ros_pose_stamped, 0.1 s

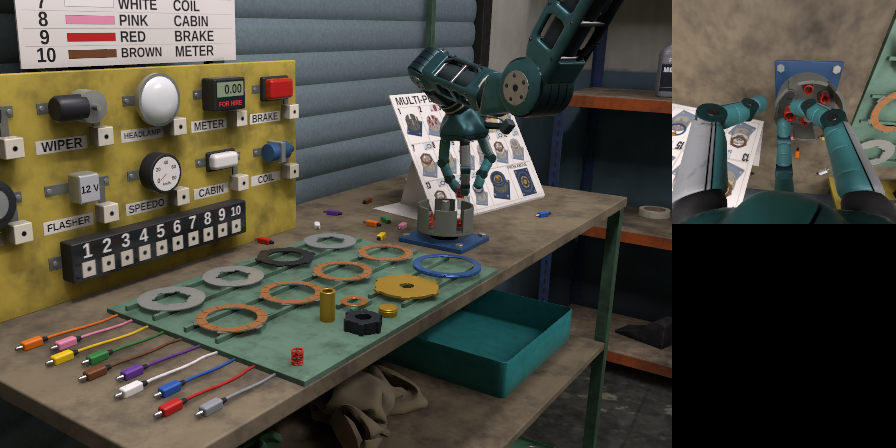R 439 -239 112, -4 -7 -100, 50 86 -8, 26, tips 0 -31 152, 15 9 155, -14 8 155. Base. Camera -205 1055 414, 57 -78 -26, -80 -60 1
pose: {position: {x: 0.4386, y: -0.2393, z: 0.1123}, orientation: {x: -0.259, y: -0.965, z: 0.041, w: 0.010}}
gripper: {position: 0.0261}
thumb: {thumb_x: 0.0000, thumb_y: -0.0308, thumb_z: 0.1520}
index: {index_x: 0.0148, index_y: 0.0086, index_z: 0.1552}
middle: {middle_x: -0.0140, middle_y: 0.0081, middle_z: 0.1547}
base: {forward: 0.0000, left: 0.0000, turn_left: 0.000}

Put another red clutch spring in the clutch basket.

pose: {position: {x: 0.4384, y: -0.2408, z: 0.1082}, orientation: {x: -0.261, y: -0.964, z: 0.043, w: 0.008}}
gripper: {position: 0.0114}
index: {index_x: 0.0118, index_y: 0.0066, index_z: 0.1540}
middle: {middle_x: -0.0117, middle_y: 0.0065, middle_z: 0.1532}
